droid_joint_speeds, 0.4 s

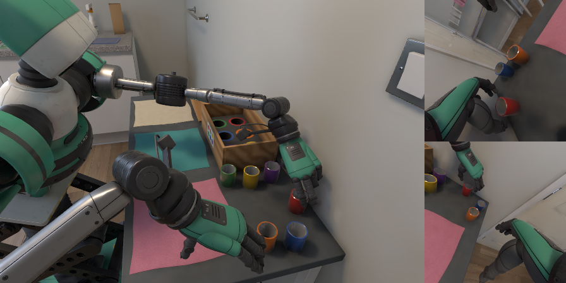R joints 49 85 -16 128 -107 77 -139, 493 -311 917, 0 0 -100, 100 0 0, 96, tips 15 -12 123, 21 106 124, 4 106 125, -13 107 122, -28 104 102. L joints 100 -4 -69 37 84 -58 -56, 716 -111 853, 36 3 -93, -10 100 0, 64, tips 15 -7 124, 24 -86 125, 6 -87 125, -10 -40 66, -21 -39 60. Torso joints 130. Base. Camera 461 -553 1312, 5 82 -56, 100 -5 2

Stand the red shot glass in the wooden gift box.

[0.00, 0.01, 0.01, 0.00, 0.01, 0.00, 0.00, 0.00, 0.000, 0.000, 0.000, 0.000, 0.000, 0.000, 0.000, 0.000, 0.000, 0.000, 0.000, 0.000, 0.000, 0.000, 0.000, 0.01, 0.01, -0.19, -0.01, 0.17, 0.11, -0.02, 0.33, 0.000, 0.000, 0.000, 0.000, 0.000, 0.000, 0.000, 0.000, 0.000, 0.000, 0.000, 0.000, 0.000, 0.000, 0.000, -0.002, 0.000, 0.000, 0.000]
